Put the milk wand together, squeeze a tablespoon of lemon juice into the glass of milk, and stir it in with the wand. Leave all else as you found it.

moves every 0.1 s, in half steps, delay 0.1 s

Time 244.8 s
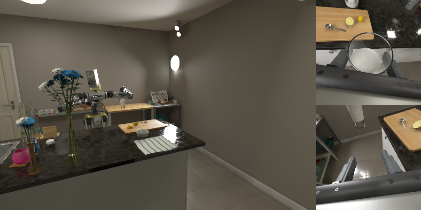C511 R327600768585538537540500409060e210601749 L385583798517557420402500479074e392586900

B481499541
B484500533
R497500497 B488500526
L499498499 B492500518
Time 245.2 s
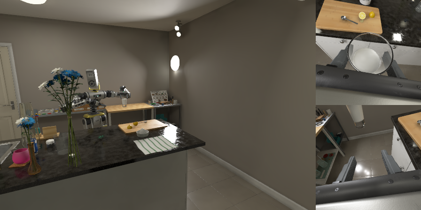C511 R332600781580537547551500414060e219601748 L386583818526558423405500468074e380586922

L499498496 B496500510
R499500499 B500500504
B505500506
B510500512
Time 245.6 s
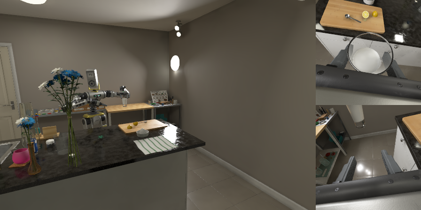C511 R333600784578537550553500415060e221601748 L386583822529558423406500465074e377586927

B516500520
L501498501 B522501528
L501498501 B528501535
B533501542
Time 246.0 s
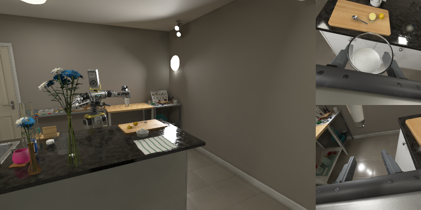C511 R345600784575537555559500419060e233601742 L396583826534558426409500458074e378586929

R501500501 B538501548
R501500501 B543502554
L501498501 B547503559
B551503563
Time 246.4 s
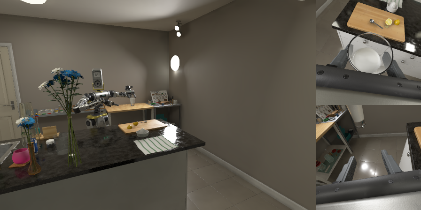C511 R375600789564537567573500431060e276601726 L418583838547558433418500443074e382586938

L500498503 B554503568
R500500500 B557504572
B560505575
L500498503 B563505578
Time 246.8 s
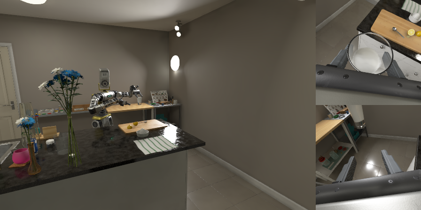C511 R406600799550537578584500446060e314601720 L438583856558558443430500429074e384586946

B564505580
B565505582
B565505582
B565505582
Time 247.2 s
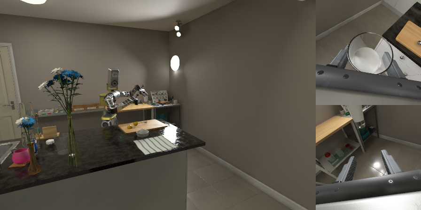C511 R443600822529537588595500469060e372601722 L460583885571558459450500413074e385586958

B565505582
R499500501 B564505581
B562504579
B560504576
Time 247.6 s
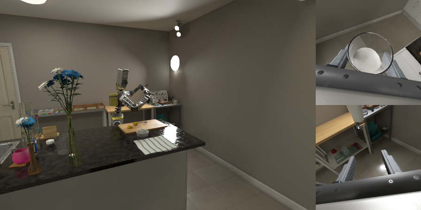C511 R476600857503537593600500497060e443601745 L475583923579558480476500403074e382586974

B558504573
B555504569
B552503565
B548502560
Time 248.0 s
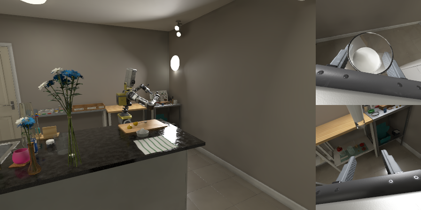C511 R493600890483538591598500518060e485601773 L478583953582558498497500400074e377586983

B544502554
B539502549
R499498499 L499496499 B534501543
B529501536
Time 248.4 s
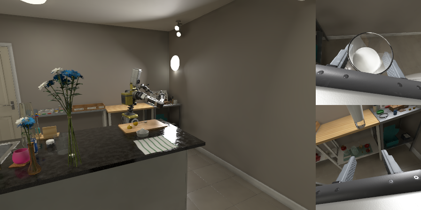C511 R501600913471538588595500532060e507601793 L477583973581558509511500401074e373586988

B523501529
R500500497 B517500523
B512500516
R500498494 L500496494 B507500508
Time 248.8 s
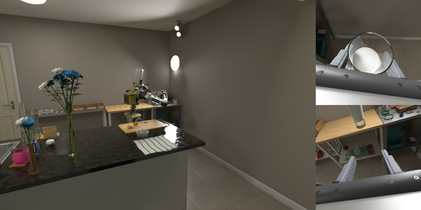C511 R504600927463538585592500539060e521601809 L475583985580558516520500402074e370586992

hold
hold
hold
hold
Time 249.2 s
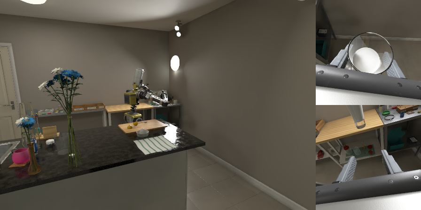C511 R504600927463537585592500540060e523601812 L475583986580558517520500402074e370586992

hold
B501500499
B504500495
B509500490
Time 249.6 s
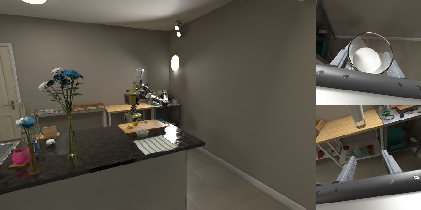C511 R505600927463537585592500540060e523601812 L476583986580558516520500402074e370586992

B515500484
B520500479
R501500499 L501498499 B525499474
L501498499 B529499468
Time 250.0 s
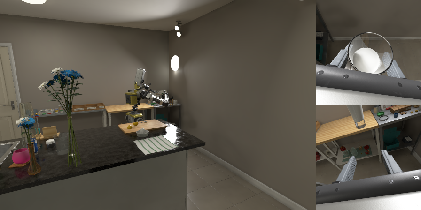C511 R513600927468537587594500535060e525601810 L487583987581558512515500401074e380586998

B534499463
B538499459
B542498455
B546498450
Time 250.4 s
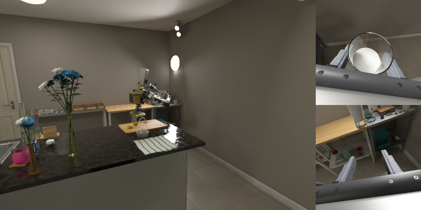C511 R531600924478538590597500523060e529601807 L513583987582558502503500400074e406586999

B550497446
L501498499 B553497442
R501500499 B556497438
B559497435
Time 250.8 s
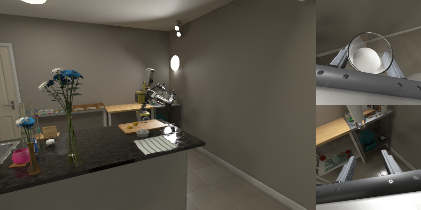C511 R561600914496537593600500504060e536601800 L555583979581558486483500401074e459586999

B563496432
B565495429
B567495427
B569495425
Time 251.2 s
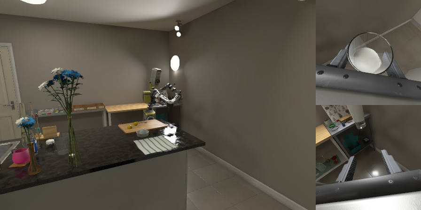C511 R590600897516538591598500482060e541601791 L599583962576558469463500407074e515586999

R499500499 B570495424
B571495422
B573495421
L497496497 B573495420
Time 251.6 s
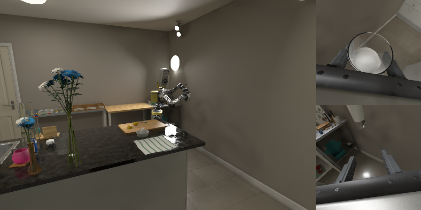C511 R618600872538538585591500459060e545600780 L641583933566558452441500419074e575586999

B573495420
B573495420
B573494421
B572494422
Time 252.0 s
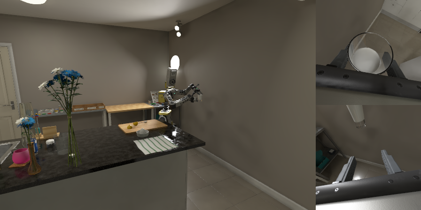C511 R637600844555538575580500441060e546600771 L673583898554558439425500433074e619586996

B571495423
B569496424
B567496426
B565495429
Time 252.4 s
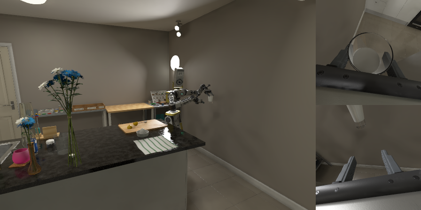C511 R650600809571538560564500423060e544600760 L698583853538558428412500453074e669586961

B563496432
B560496435
B557497437
B554497441
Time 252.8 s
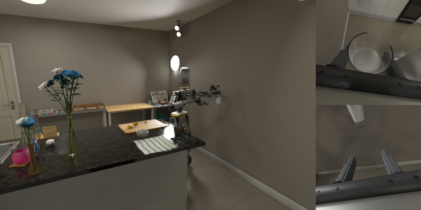C511 R655600773583538542545500411060e540601748 L711583805521558421403500474074e713586910

B551498445
B547498449
L500496503 B543498453
B539498458
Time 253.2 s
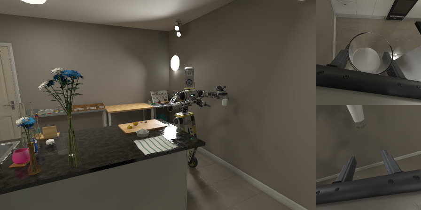C511 R653600748588537528530500405060e536601742 L714583770508558419400500490074e732586874

B534499463
B530499467
R500498503 L499496504 B525499472
L499496504 B521500478
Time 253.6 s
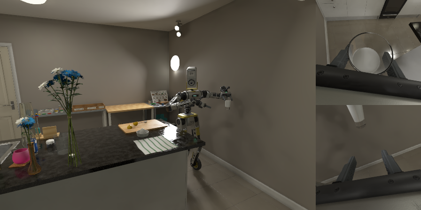C511 R650600732591537518520500402060e532601738 L713583748499558418400500501074e741586850

B516500483
R503500503 L501496504 B511500488
B505500494
B502500498
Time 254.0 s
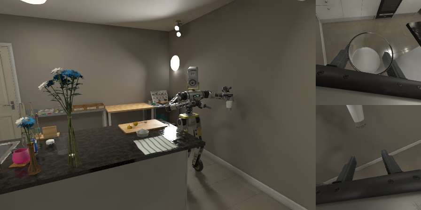C511 R649600726591537515516500401060e532601737 L712583740496558418400500504074e744586841

B505500499
B510500499
B516500499
B522500498
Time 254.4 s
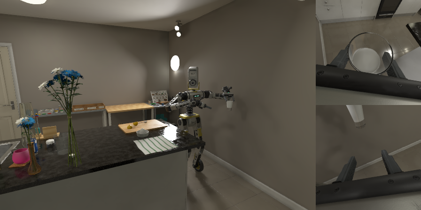C511 R650600724592537515516500401060e532601735 L713583737496558418400500505074e745586839

B528500497
B532500496
B537500496
B542500496
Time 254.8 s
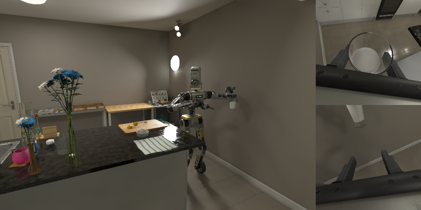C511 R654600712592537514515500401060e537601725 L718583725495558418400500506074e751586827

B546500496
B550500495
B554500494
B558499494
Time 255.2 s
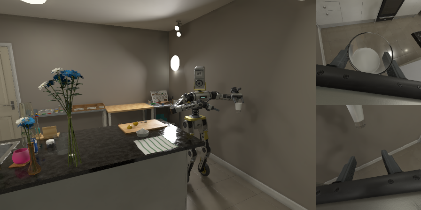C511 R662600693592537512513500401060e544601709 L726583705494558418400500507074e760586807

B562499494
B564500493
B566500493
B569499493
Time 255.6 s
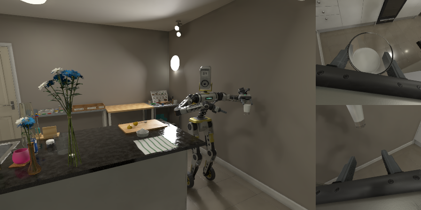C511 R672600667592537511511500401060e554601686 L736583678493558419400500509074e771586780

B571499493
R499500499 B572500493
B572500493
B572500492
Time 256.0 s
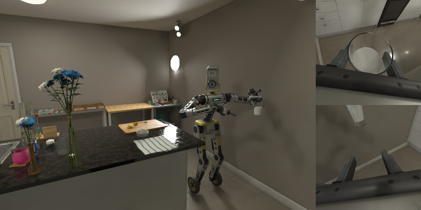C511 R682600637592537509509500400060e565601659 L747583647491558419401500511074e784586749

L499498501 B573499492
B573499493
B571499493
B569500493
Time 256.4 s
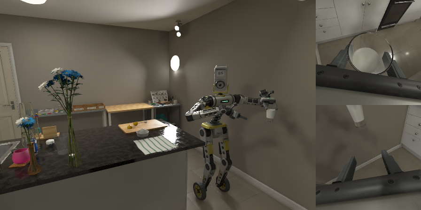C511 R692600607592537507507500400060e575601632 L757583615489558419401500513074e797586716

B568500493
B566500493
B564499493
B561499494
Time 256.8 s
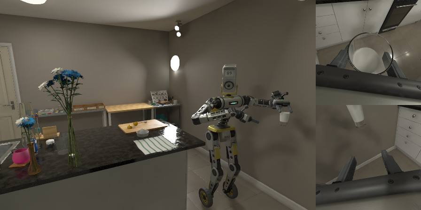C511 R701600575593538504505500400060e587601599 L766584582487558419401500516074e810586678

B557500494
B553500495
B549500495
B545500495
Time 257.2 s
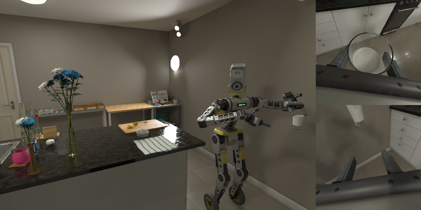C511 R708600552593538503503500400060e593601578 L773584558486558420402500518074e818586653

B540500496
B535500497
B531500497
B526500497
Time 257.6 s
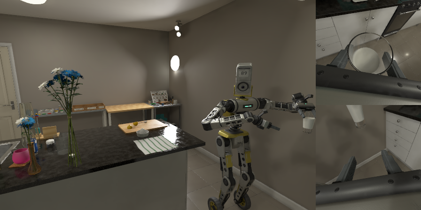C511 R712600539593537502502500400060e597601567 L777584543485558420402500519074e822586640

B520500498
B514500499
B509500499
hold
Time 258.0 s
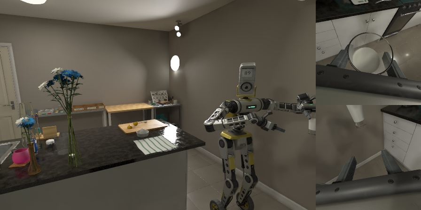C511 R714600531593537501501500400060e599601559 L779584535484558420402500519074e825586630

hold
hold
hold
hold
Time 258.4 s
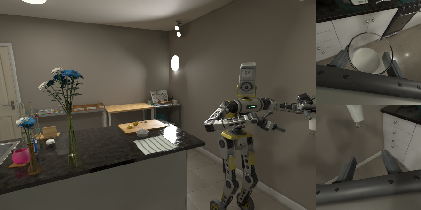C511 R714600531593537501501500400060e600601558 L779583535484558420402500519074e826586629

hold
B502500497
B506500492
B511500486
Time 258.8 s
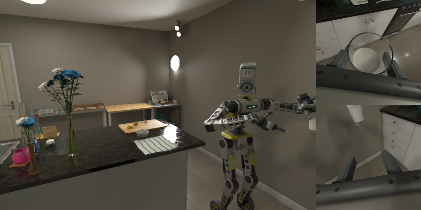C511 R713600530593537501501500400060e599601558 L778583534484557420402500520074e826586629

B516500481
B521499475
L499498499 B525499469
B529499464
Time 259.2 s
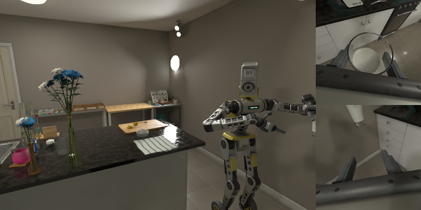C511 R708600522593537494494500400060e597601558 L773583521479557421403500526074e827586615

B533499459
B537499454
R497500500 B540498450
B544498445
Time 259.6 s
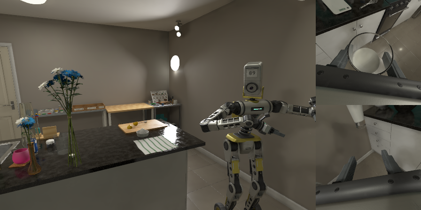C511 R697600507591537482481500402060e591601557 L761583497468558425408500539074e827586585

B548497441
L497498500 B551497437
B553497433
B556496430
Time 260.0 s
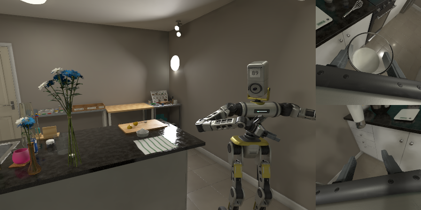C511 R674600486585538463461500408060e581601557 L734584463453558433418500557074e816586530

B559496427
B561496424
B563495422
R499500501 B564495420
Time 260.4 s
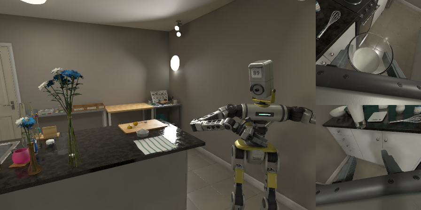C511 R648600471576538447443500418060e573600559 L703584436440558444431500573074e800586492

B565495418
B566495417
B567495416
R499500501 B568495416
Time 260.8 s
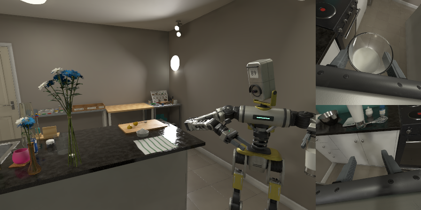C511 R608600459558538428422500438060e560601566 L651584410427558463455500589074e755586431

B568495416
L500496503 B567495416
B566494417
B566495418
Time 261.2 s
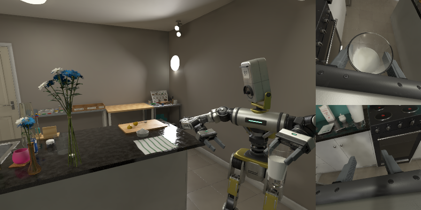C511 R575600458540538416410500457060e554600572 L606584400421558481476500597074e718586402

B565495419
B563495421
B561496424
B559496426
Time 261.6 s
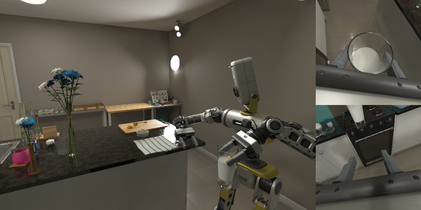C511 R540600465518538409402500480060e547601581 L556584402418558501501500600074e664586376

B557496429
B554497432
B551497436
B548497440
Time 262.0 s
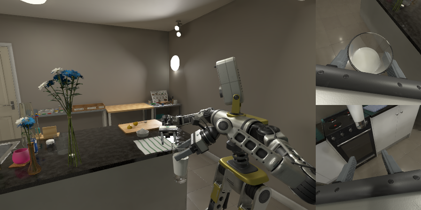C511 R512600479498537407400500502060e544600591 L514584414420558518522500597074e613586364

L503496500 B545498444
B542498448
B538498453
B534499458
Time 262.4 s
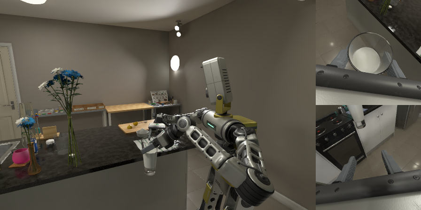C511 R492600493483537409402500519060e542601599 L483584429425558531538500592074e571586363

R501498499 B529499463
L504496499 B525499468
L504496499 B521500474
B517500479
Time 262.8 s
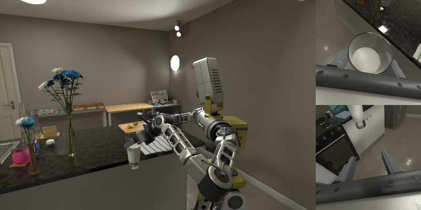C511 R481600504473537411404500529060e542601604 L465583441428558539548500588074e543586367

B512500485
R501500499 L503496497 B508500491
B503500496
B501500495
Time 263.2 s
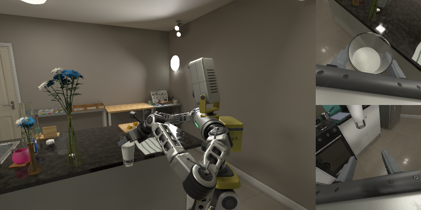C511 R476600508469537412406500533060e542601606 L458583446430558542552500586074e531586369

B500500489
R501500501 B500500480
L500498503 B501500472
B502500463
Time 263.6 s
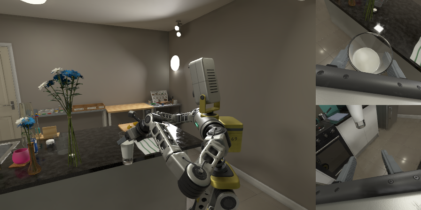C511 R478600514464537414408500538060e548601608 L456583453433558546556500583074e524586373

R501500501 L501498501 B502500456
B501500449
L503496503 B501500442
R501498501 B502500436
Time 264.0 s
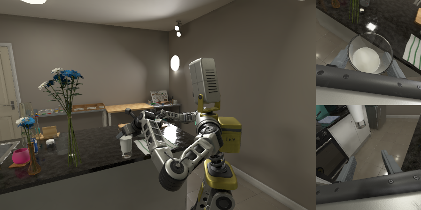C511 R482600528454537420413500550060e561601611 L452584470439558555567500574074e512586380

B502500432
B502500428
R503500500 B502500424
B502500421
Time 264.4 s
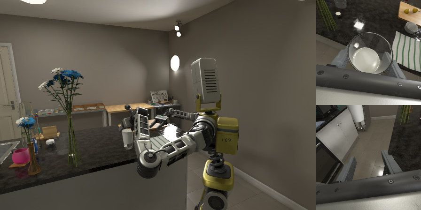C511 R492600549437537432426500567060e587601614 L451583499452558566581500558074e490586398

B502500420
B503500420
B503500420
B502499421
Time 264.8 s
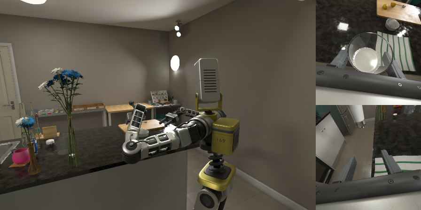C511 R512600573421537451448500585060e624600607 L458583536472558577594500534074e466586431

B502499423
B502500426
B502500430
B502500435
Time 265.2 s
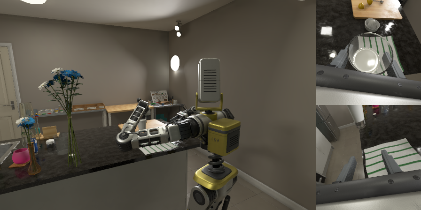C511 R530600586413537468466500594060e644600598 L470583561489558581599500514074e457586453

B502500441
R500500500 B501500447
B501500453
B501500461
